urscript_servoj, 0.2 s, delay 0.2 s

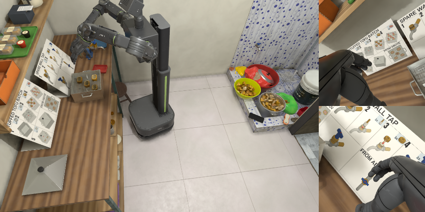R joints 113 78 -124 120 57 -44 60, 507 -302 174, 9 14 -99, 100 0 9, 54, tips 13 6 105, 20 73 106, 5 72 105, -8 33 56, -18 33 50. L joints 151 39 -122 108 104 -69 62, 487 141 436, 0 0 -100, -100 0 0, 81, tips 13 10 103, 18 -89 104, 3 -90 105, -11 -90 102, -24 -88 86. Torso joints 741. Base. Camera 476 1242 1266, -25 -55 -80, -91 42 0
servoj([1.9768, 1.3564, -2.1652, 2.0985, 0.9979, -0.7616, 1.0464]) # right
rq_move(85) # right
set_thumb([0.013, 0.006, 0.105]) # right
set_index([0.020, 0.073, 0.106]) # right
set_middle([0.005, 0.072, 0.105]) # right
set_ring([-0.008, 0.033, 0.056]) # right
set_little([-0.018, 0.033, 0.050]) # right
servoj([2.6413, 0.6764, -2.1295, 1.8886, 1.8112, -1.2111, 1.0757]) # left
rq_move(0) # left
set_thumb([0.013, 0.010, 0.103]) # left
set_index([0.018, -0.089, 0.104]) # left
set_middle([0.003, -0.090, 0.105]) # left
set_ring([-0.011, -0.090, 0.102]) # left
set_little([-0.024, -0.088, 0.086]) # left
set_torso([0.741])
set_base([0.000, 0.000, 0.0000])

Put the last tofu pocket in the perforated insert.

servoj([1.9819, 1.6403, -2.1340, 1.9396, 1.3593, -0.6544, 0.2963]) # right
rq_move(86) # right
set_ring([-0.009, 0.033, 0.056]) # right
servoj([2.6411, 0.6756, -2.1298, 1.8880, 1.8108, -1.2114, 1.0756]) # left
set_base([0.000, 0.000, 0.0002])
